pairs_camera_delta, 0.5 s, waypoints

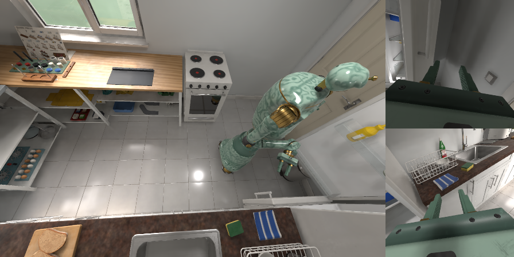R 615 299 880, -46 87 -19, -89 -44 14, 42. L 1245 -192 1303, 34 83 -45, 94 -25 24, 48. Base. Camera 1081, 9 -49 -87

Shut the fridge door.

R: position x=+0 y=-1 z=+0 rotation rx=-0.1 ry=+0.0 rz=+0.0 | L: position x=+0 y=-1 z=+1 | base forward=-73 left=-9 turn_left=-15.6
